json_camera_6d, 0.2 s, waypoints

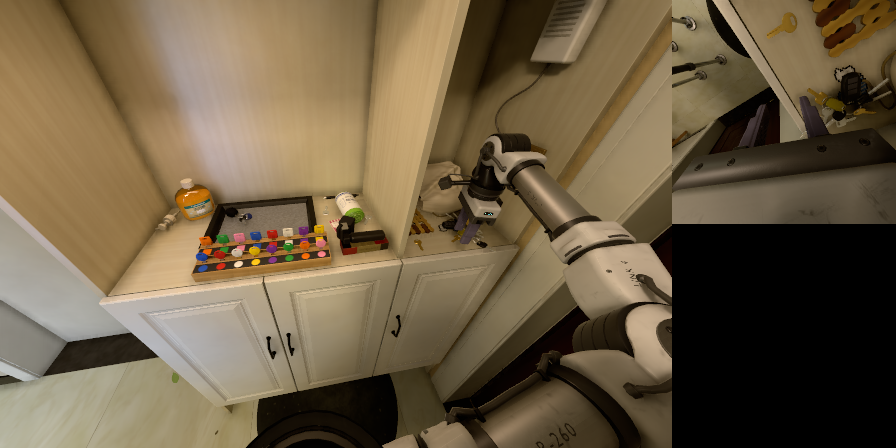R 337 23 596, -1 76 65, 14 -64 76, 43. Base. Head -12 38. Camera 460, 0 -79 -61
{"arm": {"position": [0.337, 0.023, 0.596], "rotation": [-0.990, -0.096, 0.099, 0.137, -0.641, 0.755], "gripper": 0.043}, "base": [0.000, 0.000, 0.000], "head": [-0.212, 0.662]}

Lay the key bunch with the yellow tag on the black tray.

{"arm": {"position": [0.357, -0.024, 0.673], "rotation": [-0.995, -0.055, 0.077, 0.094, -0.645, 0.759], "gripper": 0.043}, "base": [0.000, 0.000, 0.000], "head": [-0.213, 0.662]}
